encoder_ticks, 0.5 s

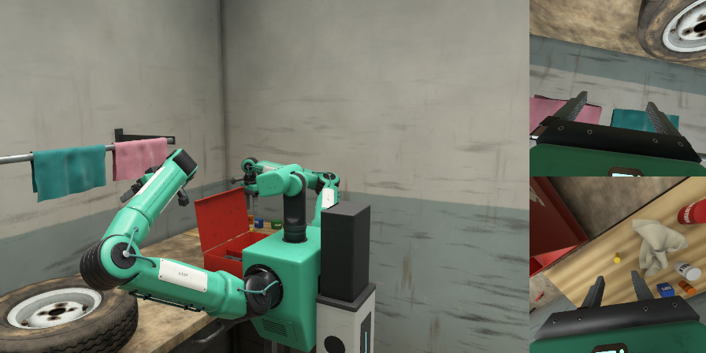R joints 143 61 -127 89 -67 102 -48, 547 -477 162, 0 0 -100, 94 -34 0, 50. L joints 151 59 -91 122 -90 90 -117, 456 260 384, 87 0 -50, -1 100 -1, 110. Torso joints 450. Base. Camera -547 1106 656, 53 -83 -17, -84 -54 -2
3672,2746,608,3058,1280,3212,1503,50,3767,2714,1017,3431,1028,3072,722,110,450,0,0,2048

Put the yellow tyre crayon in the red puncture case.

3665,2760,600,3081,1271,3192,1510,50,3768,2714,1017,3430,1028,3072,722,110,450,0,0,2048
